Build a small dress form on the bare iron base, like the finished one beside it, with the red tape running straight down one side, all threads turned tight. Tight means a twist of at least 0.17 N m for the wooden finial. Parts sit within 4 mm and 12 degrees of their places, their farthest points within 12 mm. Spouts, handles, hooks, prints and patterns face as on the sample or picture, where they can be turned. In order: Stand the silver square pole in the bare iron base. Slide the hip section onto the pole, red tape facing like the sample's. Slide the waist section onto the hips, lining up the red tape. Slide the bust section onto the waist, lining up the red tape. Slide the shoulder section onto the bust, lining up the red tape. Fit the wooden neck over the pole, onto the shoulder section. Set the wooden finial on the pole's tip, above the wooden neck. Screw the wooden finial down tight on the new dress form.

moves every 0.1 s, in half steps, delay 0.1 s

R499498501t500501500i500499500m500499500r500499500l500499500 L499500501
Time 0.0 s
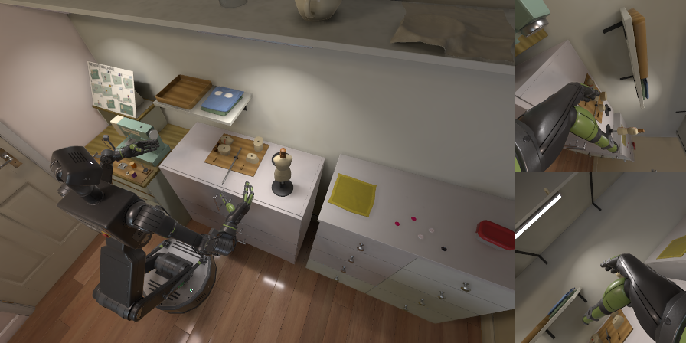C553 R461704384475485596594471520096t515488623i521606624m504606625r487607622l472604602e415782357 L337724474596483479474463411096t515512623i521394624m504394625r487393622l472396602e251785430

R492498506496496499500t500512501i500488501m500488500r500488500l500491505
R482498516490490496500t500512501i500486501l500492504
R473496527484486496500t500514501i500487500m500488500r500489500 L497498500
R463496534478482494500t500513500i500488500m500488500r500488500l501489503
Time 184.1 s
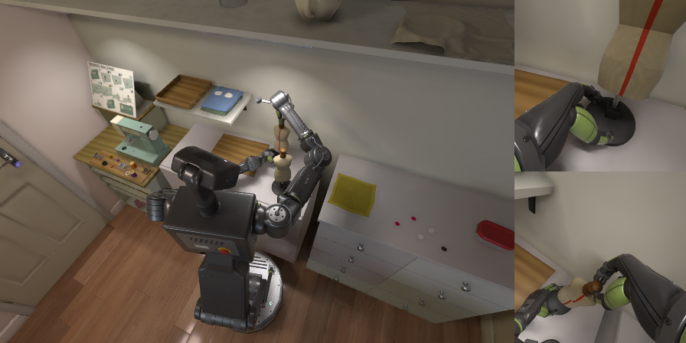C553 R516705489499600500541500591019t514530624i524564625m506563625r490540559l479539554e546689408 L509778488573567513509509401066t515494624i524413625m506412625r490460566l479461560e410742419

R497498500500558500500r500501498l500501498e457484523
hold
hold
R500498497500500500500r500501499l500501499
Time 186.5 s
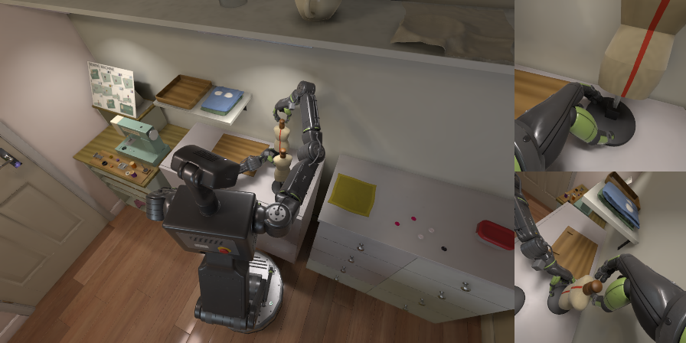C553 R516705489499600500413499550030t515524624i524569625m506569625r490540565l479540559e540686412 L509778488573567513509509401066t515494625i524413625m506412625r490460566l479461560e410742419

hold
R499494499 L499512499
hold
R499496499500502500500t500505500i500495500m500495500
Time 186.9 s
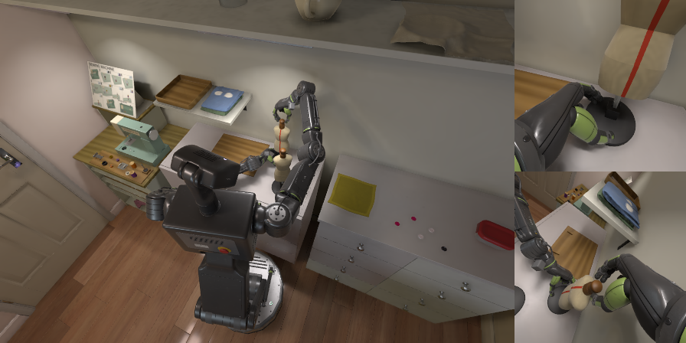C553 R516704489500600500414499550030t515524624i524569625m506569625r490540566l478540559e540686412 L509778488573567513509509401066t515494625i524413625m506412625r490460566l479461560e410742419

R496500496500506500500
R496502496500518500500t500505500i500495500m500494500
R497502497500540500500t501500500i500499500m500498500 Lt496491499
R500502497500564500500t501506499i499497499m500498499l500500499 Lm499506500
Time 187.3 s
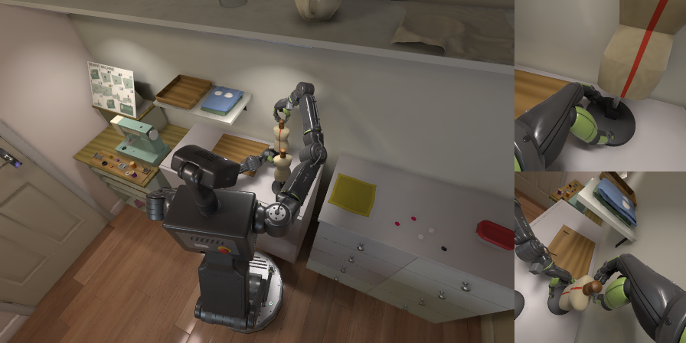C553 R516705489500600500419500559022t514528625i524565626m506564626r490540566l478540559e542687411 L509778488573567513509509401066t515494625i524413625m506412625r490460566l479461560e410742419

R499502499500586500500t502514496i499494498m500495497r500500497l500500498
R497500500500598500500t502519494i499491497m500493496l501500497
R496500499500602500500r500500497
R497500500500604500500i499490497m499492497r500500497l501501498 L496514499
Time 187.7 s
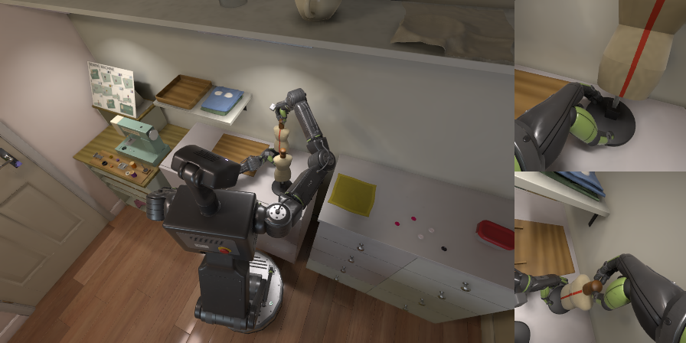C553 R516705489500600500470500595019t514530624i524564625m507564625r490540563l479540557e550692405 L509778488573567513509509401066t515494624i524413625m506412625r490460566l479461560e410742419

R496498502500604500500t503517495l500500498e477480517
R494498500500604500500r500500497l500500498 Lt496491500
R497498500500604500500
R497498500501588499500r500501497l500501498
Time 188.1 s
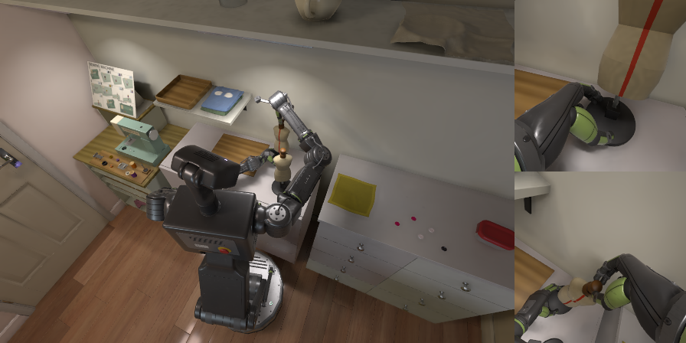C553 R515705489499600500545500589019t514530624i525564625m506563625r491540560l479540555e546689408 L509778488573567513509509401066t515494624i524413625m506412625r490460566l479461560e410742419

R497498500501548499500
hold
Ri498490497r499501499l500501498
hold
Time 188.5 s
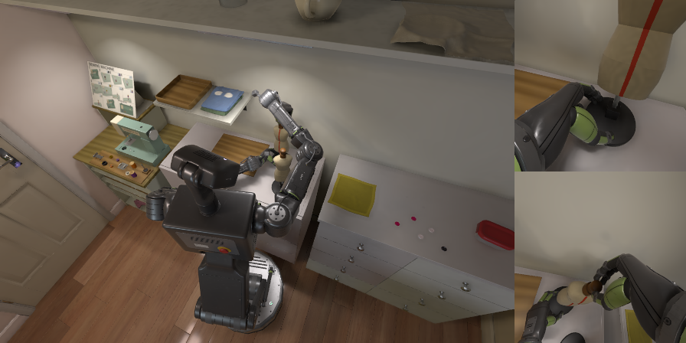C553 R515705489500600501570500571019t514530624i524564625m506563625r491541558l479541553e539687413 L509778488573567513509509401066t516494624i524413625m506413625r490460566l479461560e410742419

hold
R499498499r500501499
R499500499
R500502497
hold
R499502499
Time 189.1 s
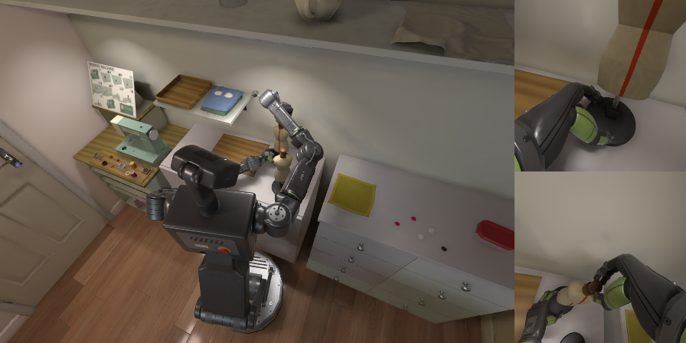C553 R515705489499600501570500572019t514530624i524564625m506563625r490542556l478542551e539687412 L509778488573567513509509401066t516494624i524413625m506413625r490460566l479461560e410742419

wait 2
R500502500 Lt496491500
R500502500497494500500t502510498i499494499m500496499
R500502500497480500500t500501500i500499500m500499500
R501504499500454500500t500498500i500502500m500502500
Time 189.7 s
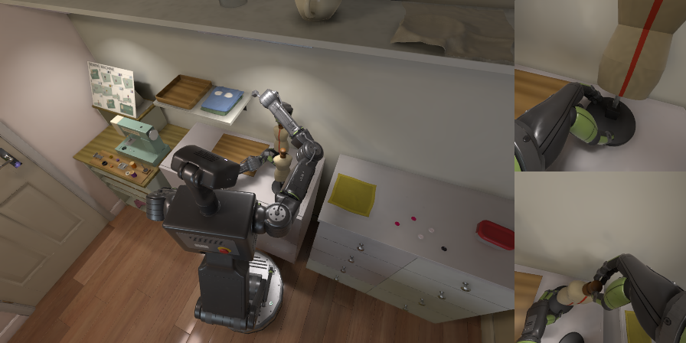C553 R515705489499600500567500574020t515529624i524564625m506563625r490542556l478542551e539687412 L509778488573567513509509401066t516494624i524413625m506412625r490460566l479461560e410742419

R501504499500418500500t500496500i500504500m500504500e555516466 L497516500
R503504497499396501500 Lt496491500
R501500499500388503500
R501500501500388503500m500501500r500499502l500499501 L499518499
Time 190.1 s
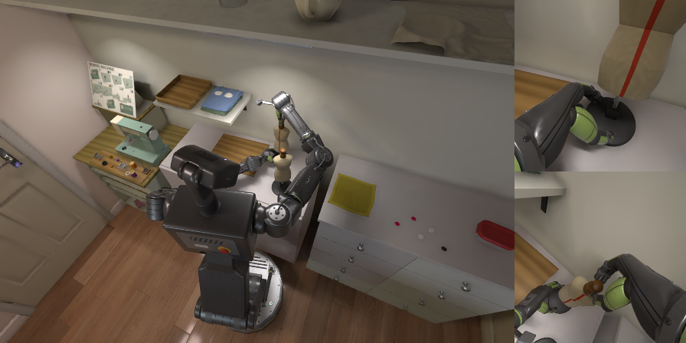C553 R515706488500600499513501599027t515525624i524568625m506567625r490542556l478542551e548689407 L509778488573567513509509401066t516494624i524413625m507413625r490460566l479461560e410742419

R501498501501390501500m500501500r500498506l500499503
R500498500501396501500m500501500l500499503
R500498500501402501500m500501500l501498506
R503498500501406501500i499501500r500500502 Lm498505500
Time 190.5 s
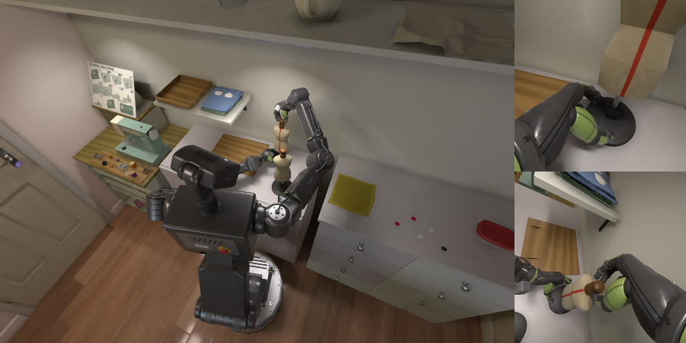C553 R516706489500600500439500579028t515525624i524568625m506568625r490540562l478540554e549691406 L509778488573567513509509401066t516494625i524413625m507413625r490460566l479461560e410742419

R500498500501436501500r500500502l501499504
R499498499501474501500r500500502
Rr500500502 L497520497
Rr500500502l500500501
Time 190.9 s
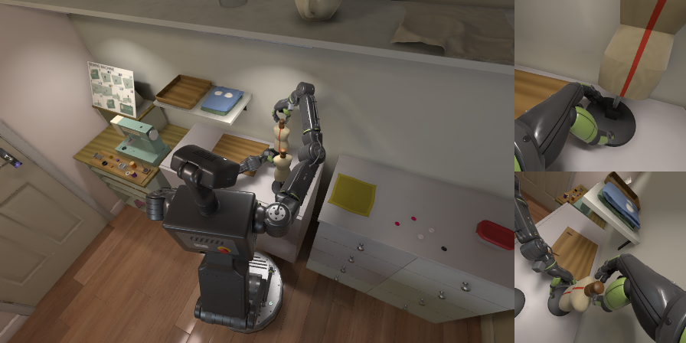C553 R515706489499600500414499551029t515525624i523569625m506569625r490540564l479539559e541687411 L509778488573567513509509401066t516494625i524413625m506413625r490460566l479461560e410742419

hold
Lt495491500
R501500501
R503500503
Lt495492500
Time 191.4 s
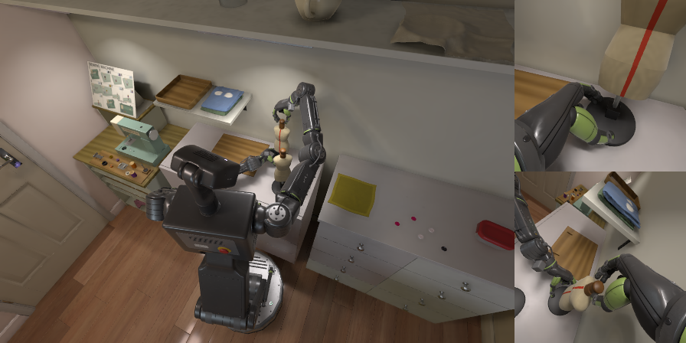C553 R516706489499600500414499551029t515525624i523569625m506569625r490540566l479539560e541687411 L509778488573567513509509401066t516494625i524413625m506413625r490460566l479461560e410742419

hold
hold
R501498499499504499500t500505500i500495500m500496500
R501496499499512499500
R500496500500534500500t500505500i500495500m500496500
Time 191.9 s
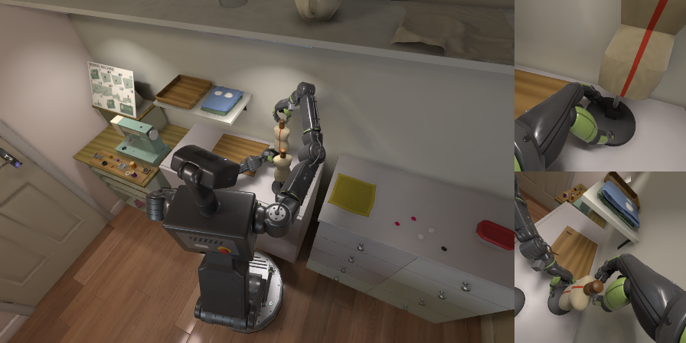C553 R516706489499600500415500553025t515527624i523567626m506567625r490540566l479539560e541687411 L509778488573567513509509401066t516494625i524413625m506413625r490460566l479461560e410742419

R501498499501556499500t501500500i500499500m500496500e546520474
R501500499501578499500t501505499i500497499m500499500
R501500499500594500500t502512497i499494498m500497498r500500498l500500498 Lt495493500
R499498499501602501500t502519494i499491497m500494497r500500497l501500497 Lt495493499
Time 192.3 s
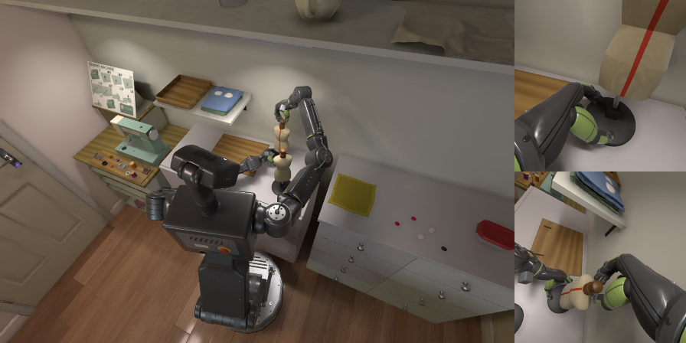C553 R517705489500600500441500580022t514528625i524565626m506564625r490540566l479539560e549690406 L509778488573567513509509401066t516494625i524413625m506413625r490460566l479461560e410742419

R497498500501604501500t502519494i499490497m500493497r500500497
R497498500500604500500m500492497r500500497l501501497
R497498500500602500500i498489497r500500497
R497496500500604500500t503517495r500500497l500500498e450474533 Lm498505500
